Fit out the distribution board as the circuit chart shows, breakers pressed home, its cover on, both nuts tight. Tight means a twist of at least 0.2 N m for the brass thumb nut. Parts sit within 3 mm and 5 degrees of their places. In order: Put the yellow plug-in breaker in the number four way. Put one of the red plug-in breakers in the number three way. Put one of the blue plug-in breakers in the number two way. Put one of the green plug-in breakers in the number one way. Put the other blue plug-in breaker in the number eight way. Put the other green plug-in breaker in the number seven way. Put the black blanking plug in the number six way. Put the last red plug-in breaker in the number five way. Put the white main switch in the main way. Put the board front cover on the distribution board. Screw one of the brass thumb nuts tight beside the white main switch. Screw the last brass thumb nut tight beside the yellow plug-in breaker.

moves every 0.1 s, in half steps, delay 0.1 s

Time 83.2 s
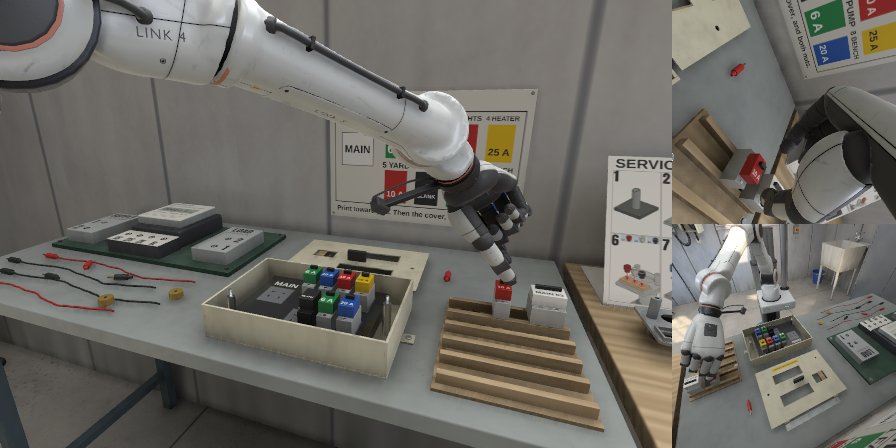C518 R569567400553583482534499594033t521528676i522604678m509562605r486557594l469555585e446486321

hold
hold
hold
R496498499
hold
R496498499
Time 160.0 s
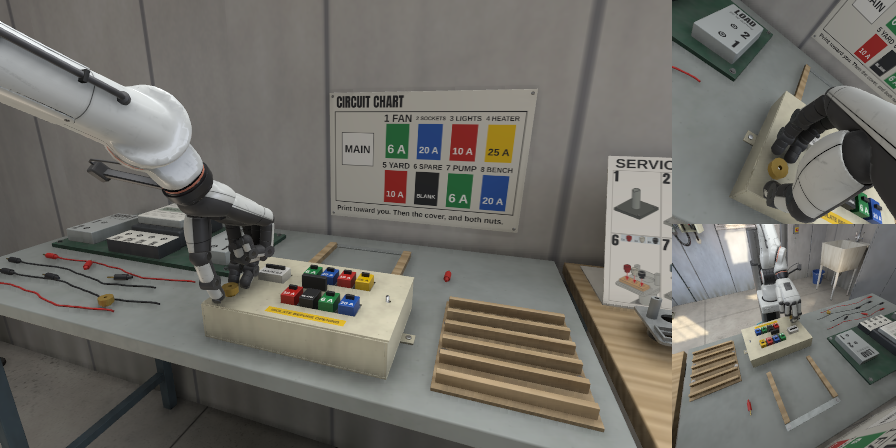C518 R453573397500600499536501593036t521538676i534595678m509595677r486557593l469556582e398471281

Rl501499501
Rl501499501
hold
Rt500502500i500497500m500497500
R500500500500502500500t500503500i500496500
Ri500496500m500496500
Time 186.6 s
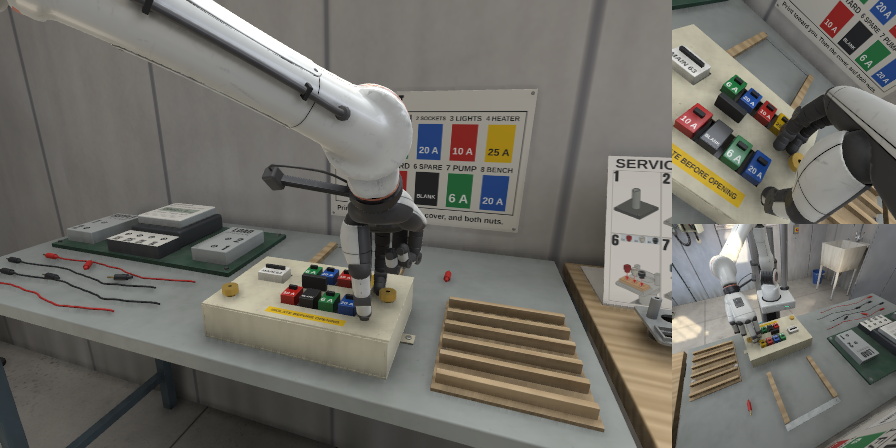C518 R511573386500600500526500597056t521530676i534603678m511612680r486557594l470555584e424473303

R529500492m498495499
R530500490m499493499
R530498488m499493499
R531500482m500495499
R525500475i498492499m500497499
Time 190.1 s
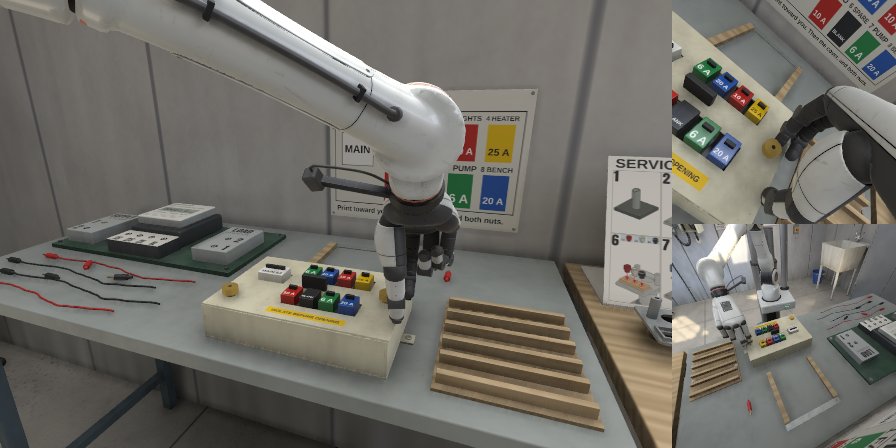C518 R522573383500600501526499597054t521530676i533611679m509599677r486557594l470555584e431476305

R477500473i500484497
R464500483
R462498497i502499500
R465498506i502504501
R466500510i502506502
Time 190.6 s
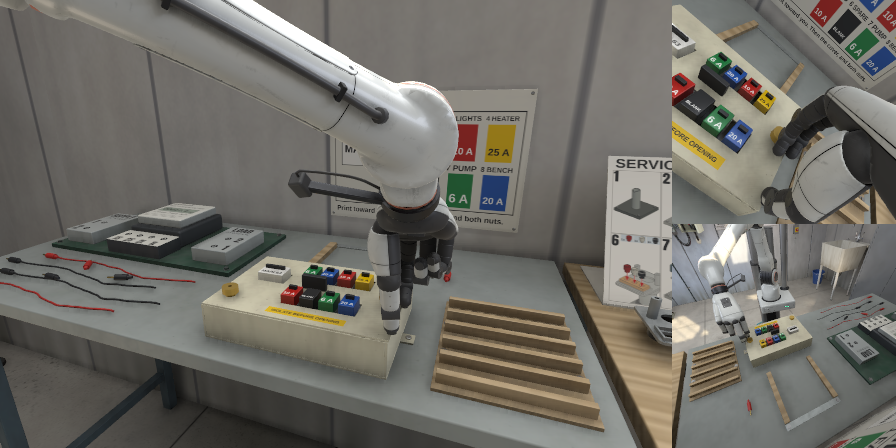C518 R519573377501600501527499596047t521530676i532593676m509603677r486557594l470555584e426474302

R465500510i501507502
R462502513i501506501m501505501
R465504520i500504500m502508503
R475506525m502511504
R484506528m502513505
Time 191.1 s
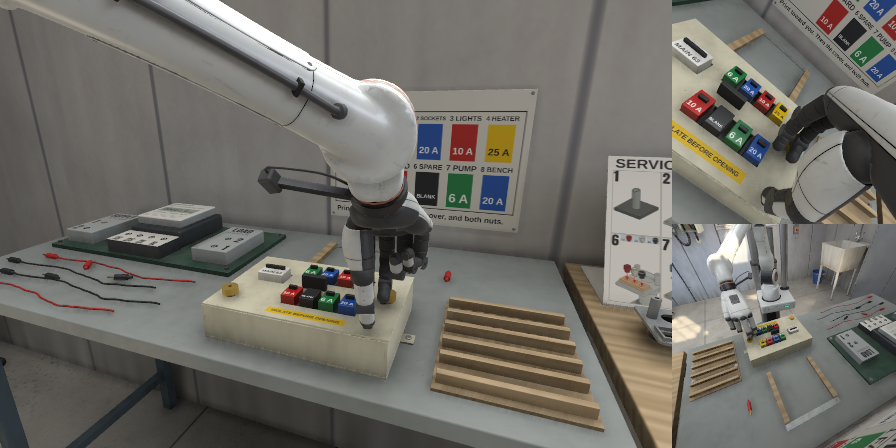C518 R510572380501600501527499596047t521530676i534602678m508595675r486557594l470555584e420472300

R500506528m501515505
R517504522m500513503
R527500511m499506501
R530498500m499501500
R531498494m499498499
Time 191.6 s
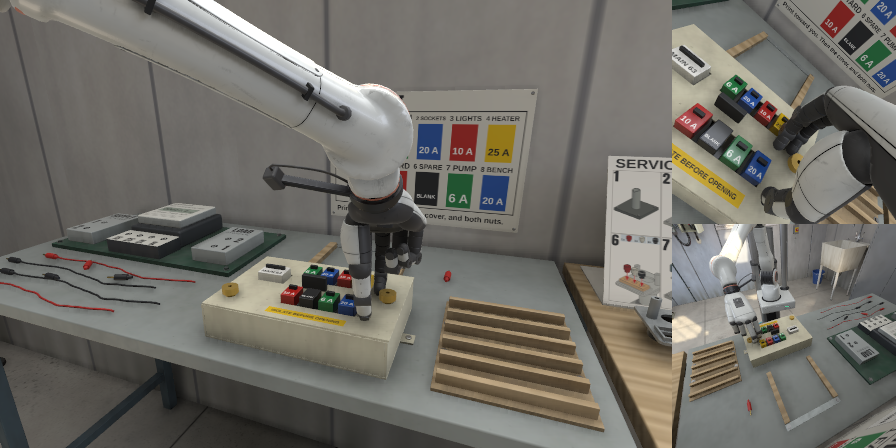C518 R511573386500600500526500597056t521530676i534603678m510611680r486557594l470555584e424473303

R529498492m499495499
R530500490m499493498
R532498490m499493499
R538498489i498496500m500495499
R535498492i498492499
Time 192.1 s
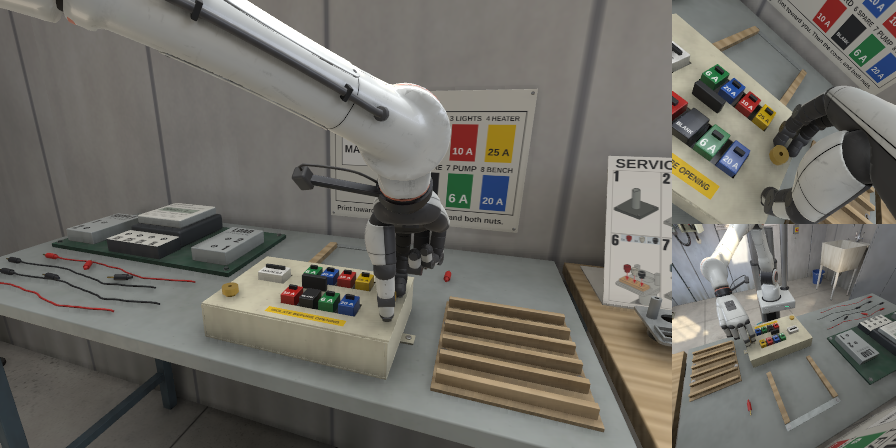C518 R519573385500600500525500597056t521530676i535609678m509606678r486557594l470555584e430475305

R519500506i498491499
R499498522i499494500
R481498526i500500501
R469498520i501502500
R462498513i501503500
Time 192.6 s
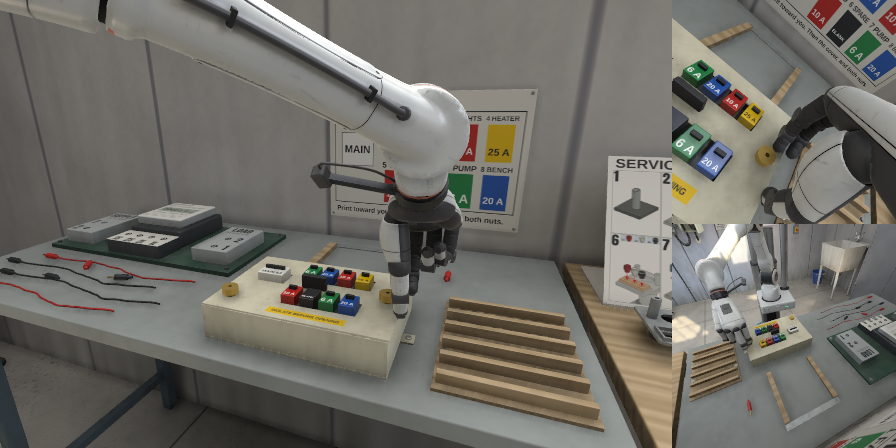C518 R523573388500600500526500597051t521530676i533600678m509603678r486557594l470555584e433477307

R459496505
R459498493
R464498485
R488498482
R510500481
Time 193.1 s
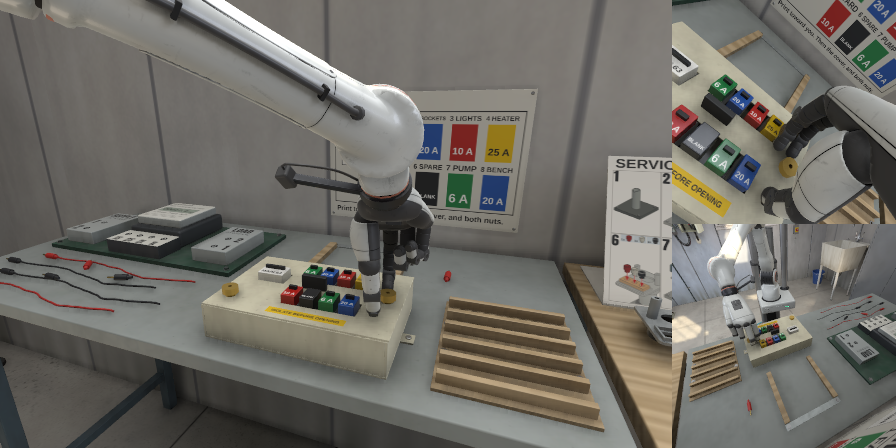C518 R513573388501600500526499596052t521530676i533602678m509604678r486557594l470555584e425474304

R526500483
R532502484m499494499
R534502486m499492498
R534498486m499492498
R534500488i498495499m500497499
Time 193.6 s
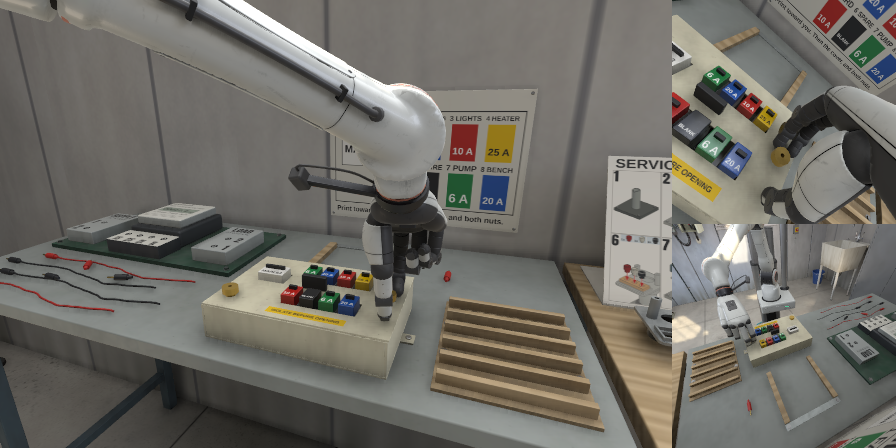C518 R518573385500600501526499597054t521530676i535607679m509604678r486557594l470555584e429475305

R531500492i498492499m500501500
R515498506i498492499m500502501
R497498522i499495499m500502501
R481498524i500501500
R470498512
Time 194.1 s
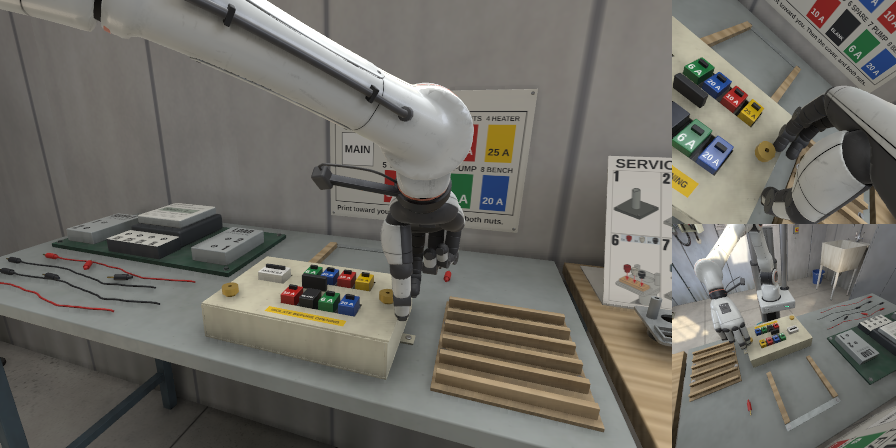C518 R524573386500600500526500597050t521530676i533601677m509602678r486557594l470555584e433477307

R470496500
R475498493
R487500492
hold
R500498498
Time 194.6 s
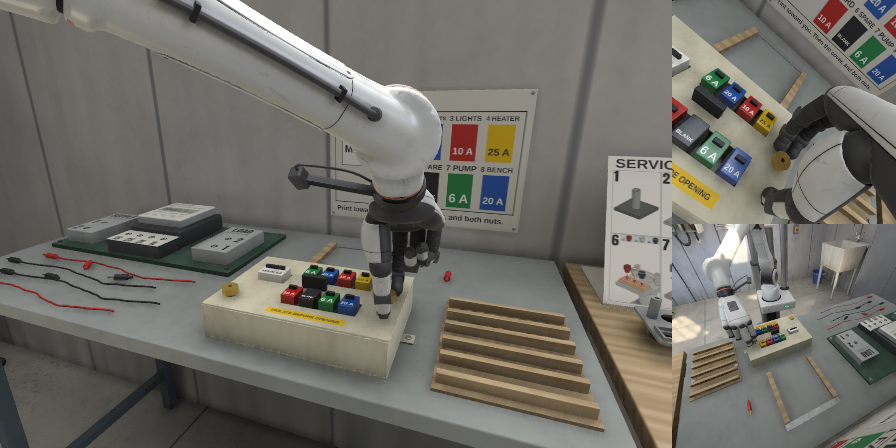C518 R517573387501600500526500597051t521530676i533603678m509603678r486557594l470555584e429475305

hold
R500498502t500502500i501498500m500497500
R502498512t500505500i501496500m500495500
R505498523500496500500m500495500
R504498517500470500500t500504500i500496500m500495500
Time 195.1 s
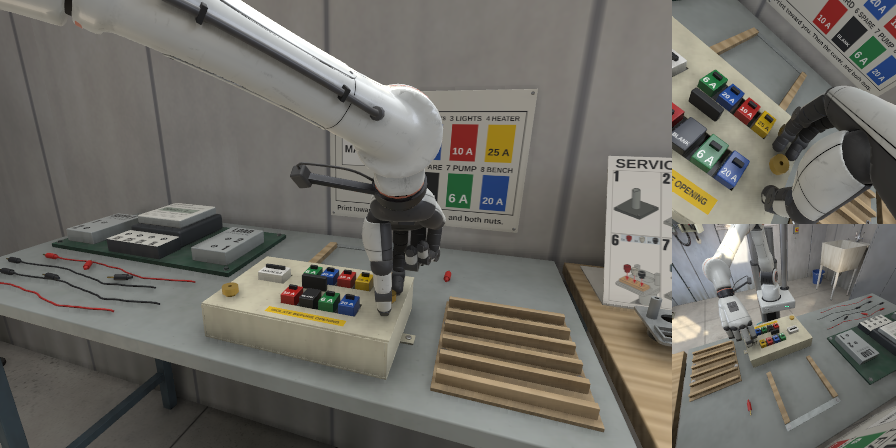C518 R518573389500600500526500597045t521533676i534600678m509599678r486557594l470555584e429475306

R499500506500444500500t500503500i500496500
R500500498500430500500t500501500i499500500m500499500
R500500498500426502500t500506499i499498500m500497499r500501498l500500498
R500500498500450502500t500502500i500499500m501500500r500501500l500500501
R500500498500480502500t500503500i500498500m500498500r500500499l500501500
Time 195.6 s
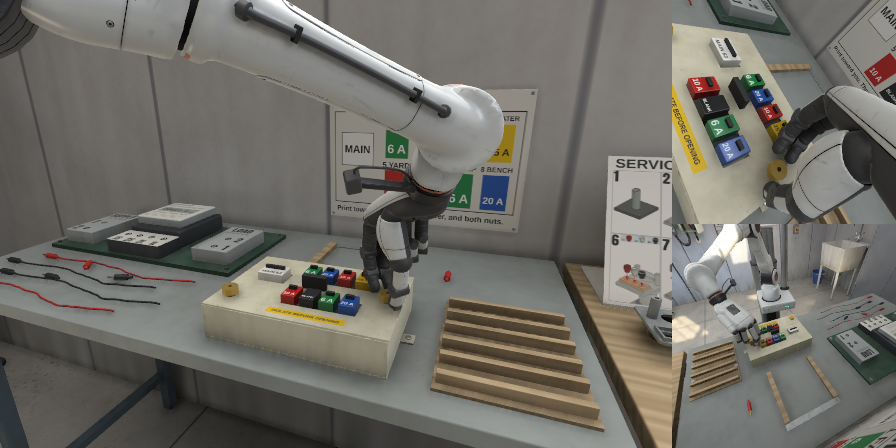C518 R519573391501600500472500596035t521539676i533596678m509594678r486557593l470555583e443482312

Rt500498500i501500500m500501500r500500501l500500501
R498496498500500502500t500499500m500501500
hold
hold
R498500498i499499500m500499500
R496502498500502500500t500504500i499496500m500495500
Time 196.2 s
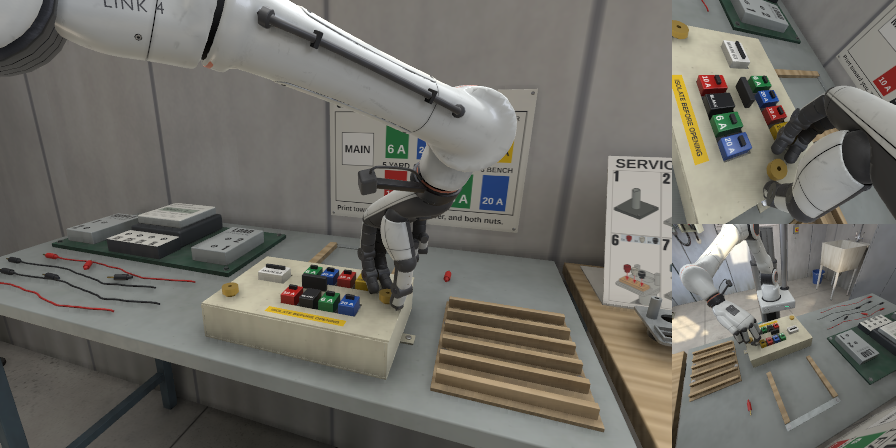C518 R519573391500600500468500595036t521538676i534595678m509595678r486557594l469555584e446484314

hold
R498498498500502500500i500496500m500495500
R498498498500504500500t500503500i500496500m500495500
R498498498500504500500i500496500m500495500
R498498498500506498500t500503500i500496500m500495500
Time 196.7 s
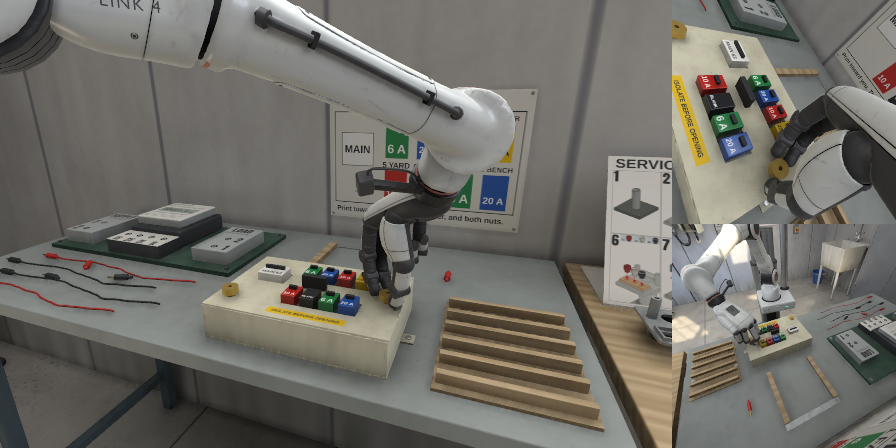C518 R518573391500600500470500595026t521542676i533590678m509588678r486557594l469555584e445484313

R498498498500506498500t500503500i500496500m500500499
R498498498500506500500t500498500i500496500m500501499
R498498498500512500500t501507498i500497499m500494498r500500499
R498498498500536500500t502521494i499491497m499487496r500500496l501501497
R498498498500560500500t503527491i498488495m499485494l501501496
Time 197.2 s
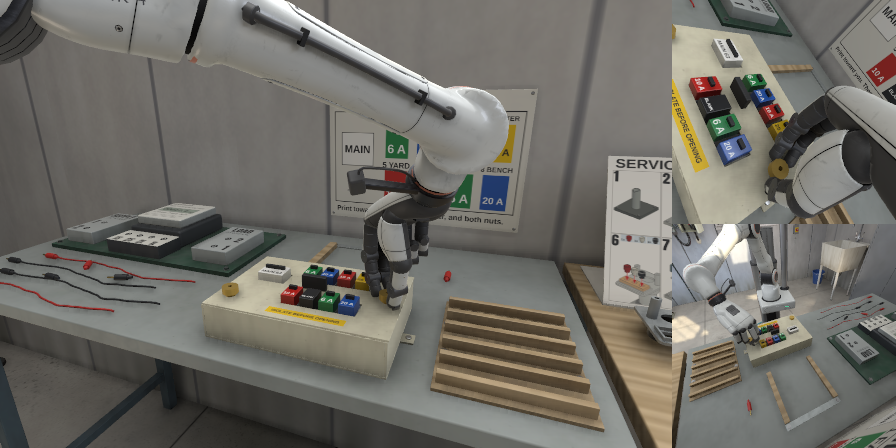C518 R518573391500600500477500597022t521544676i534586678m509587678r486557593l469555584e443482312

R496498499500570498500t503529490i497486495m499485493r500500496
R496496499502570496500t503532488i497484494m499483492r500500496l501501496
R496496499502564496500t504536485i497483493m499481491r500500496
R496496499500554498500t505540483i496481492m499479490r500501496l501501497
R498496500500548498500r499501496l500501497
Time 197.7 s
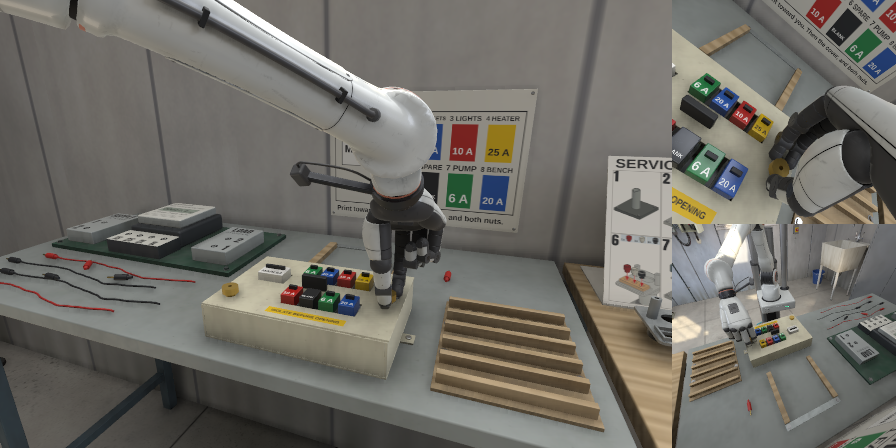C518 R518574390499600500537500593017t521547676i534585677m508585677r486557587l470557578e428475306

R498496500500544498500r499501496l500501497
R498496500500542498500r499501496l500501497
R498496500498538498500
R498496500498536498500t504539483r500502498l500501498
R498496500500534498500
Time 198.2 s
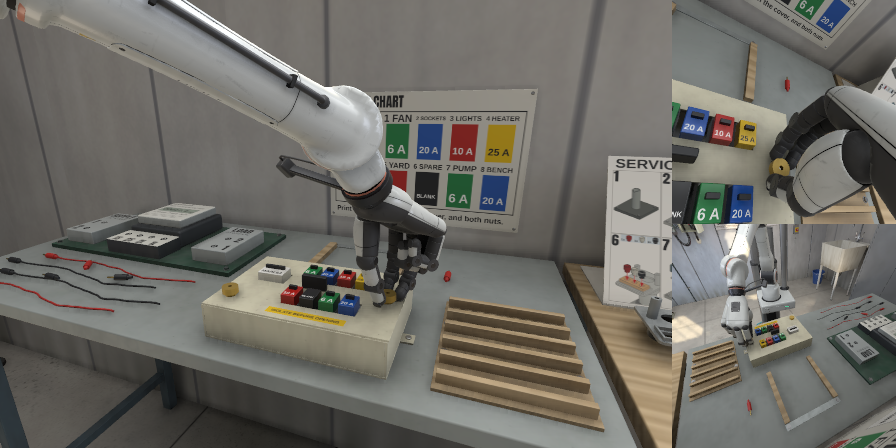C518 R518574390499600500572501570016t522547675i533585677m508585677r486558581l469559574e421473305

R498496500500522498500
Rr499502499
R500496500t504537484i497481493
Rt503530489i498485495m500483492r499502498l500500499
Rt502527490i498487495m500485493r500501499
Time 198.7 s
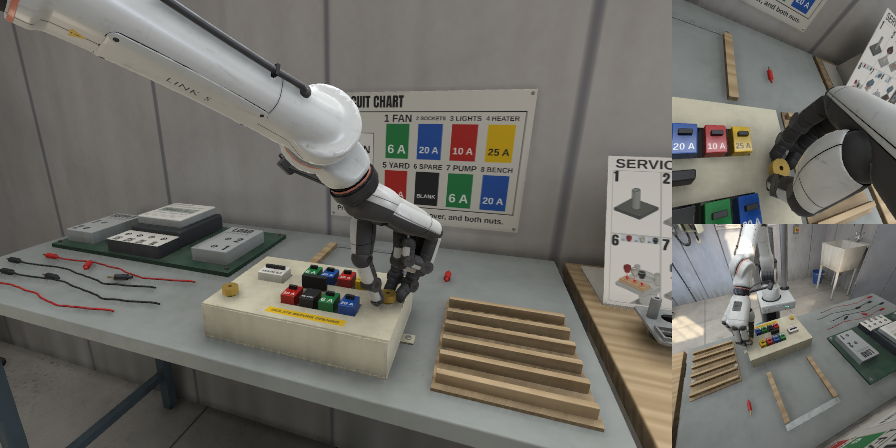C518 R518574390500600500582500557017t521547675i533585677m508585677r485561579l469560572e420473305

Rt503531488i497485495m500482492
R500496500500498500500t501518494i498492497m500490496
R500494498500492500500t500502500i500499500m500499500
R498494498500484500500t500499500i500501500m500501500l500500501
R498496498500474500500t500499500i500501500m500501500
R500496498500468500500t500499499i500502499m500502499
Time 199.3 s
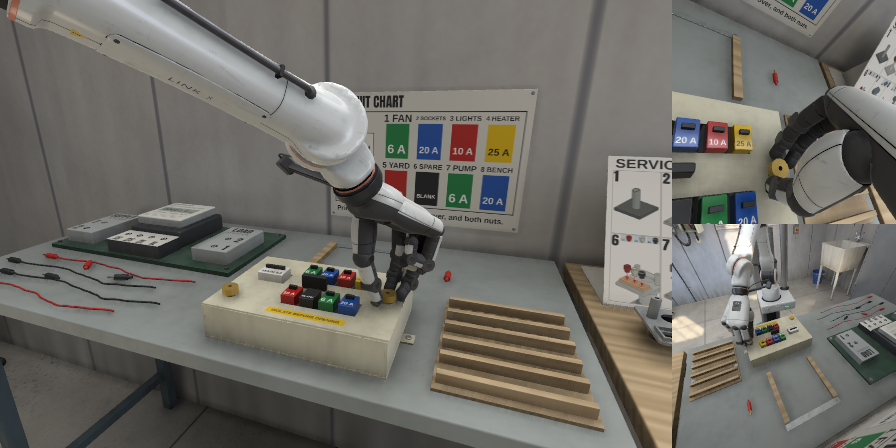C518 R518573390500600499577500564021t521545676i534587678m508587678r486562579l468560572e420473305

R500498498502464500500t500499499m500502499
R498498498502462500500t500494500i500508500m500508500r500497504l501498503
R500500498500462502500t500493501i500506501m500507500r500498504l501498504
R500500498500458502500t500495501r500497509l502497507
R500500498500450502500i500501500r500499506l501499504
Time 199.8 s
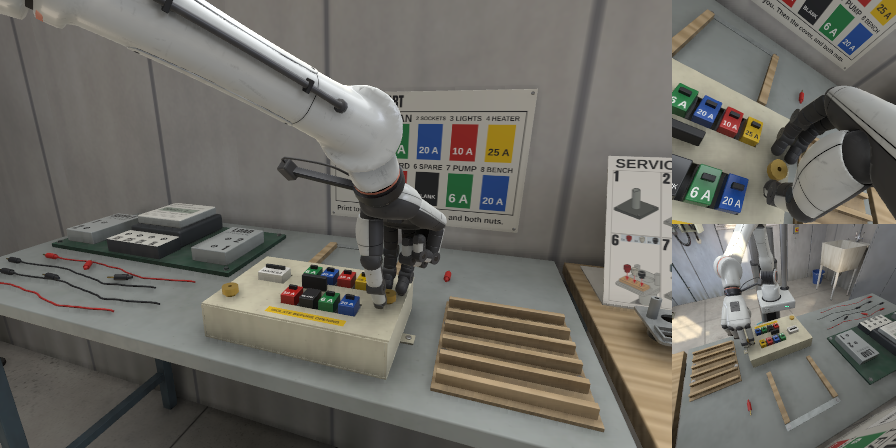C518 R518573391501600499550500587035t521538676i534594678m508595678r486559583l468558576e424474305

R498502498500444502500i500501500m501500500r500499503
R498502498500438502500t500501500r500500503l501500502
R500502498500434502500l501500502
R500500498499428504500r500500503l501500502
R498502498498422504500r500500503l500500502
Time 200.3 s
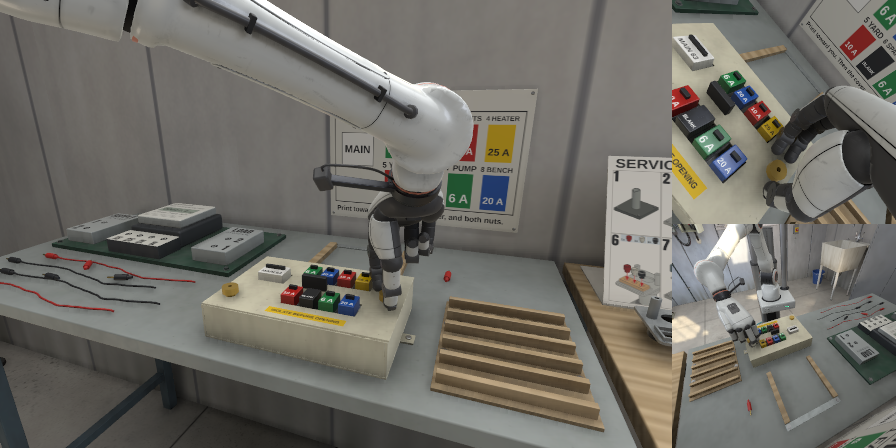C518 R519573391502600500494500600036t521538676i534595678m509595677r486558590l469556581e436478309

R498502498498418504500l500500502
R498502498498432504500r500499502l500500502
R498502498498464504500
Rr500499501l501499501
Rl501499501
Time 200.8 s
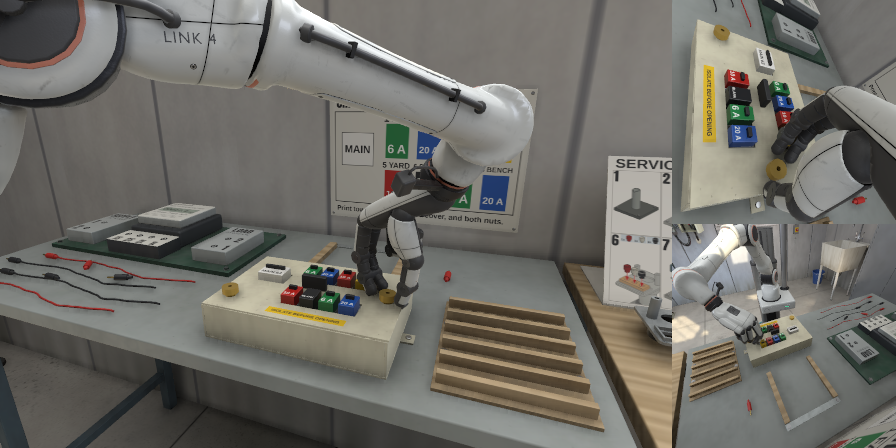C518 R519573391501600501443500582036t521538676i534595678m509595677r486557593l469556584e452489318

hold
R498500498
hold
R498500498
R498500498
hold
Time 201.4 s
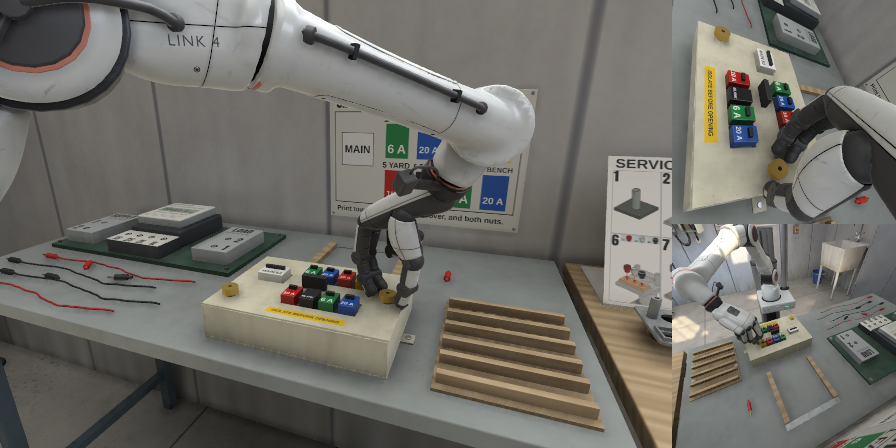C518 R519573391500600500443500582036t521538676i534595678m509595677r486557594l470555584e452489318

hold
R498498498t500504500i500496500m500496500
hold
R498498498500502500500t500504500i500496500m500496500
Rt500504500i500496500m500496500
R498498498500504500500i500496500m500496500
